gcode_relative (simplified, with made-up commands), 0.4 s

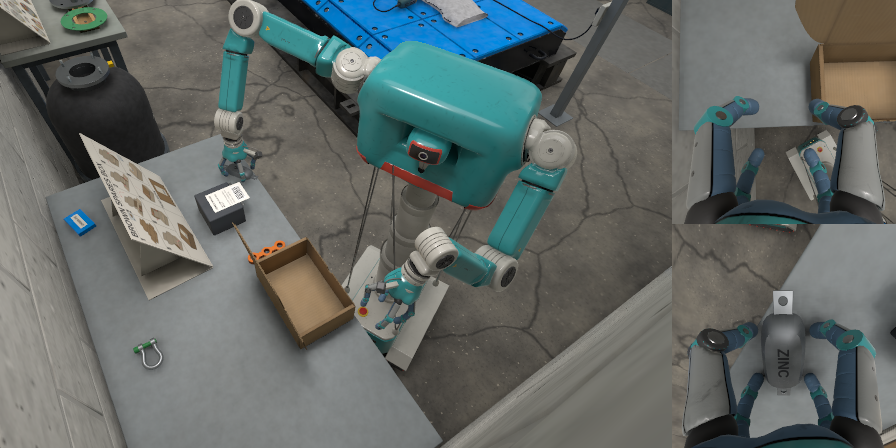R 232 -573 862, -1 1 -100, 80 -59 -1, 76, tips 0 -45 123, 44 0 123, 0 44 123, -44 0 123. L 519 100 1038, 43 -24 -87, 21 -91 36, 73, tips 0 43 123, 44 0 123, 0 -43 123, -43 0 123. Base. Camera 965 198 1953, -53 -28 -80, -52 85 5

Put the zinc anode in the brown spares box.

T1 G91 G1 X-0.8 Y0.3 Z1.0 A0.0 B0.0 C0.0 S65.8
T1 M100 (thumb) 0.0 4.4 0.0
T1 M100 (index) -4.6 0.0 0.0
T1 M100 (middle) 0.0 -4.1 0.0
T1 M100 (ring) 4.1 0.0 -0.1
T2 G91 G1 X0.0 Y0.0 Z0.0 A0.0 B0.0 C0.0 S73.2
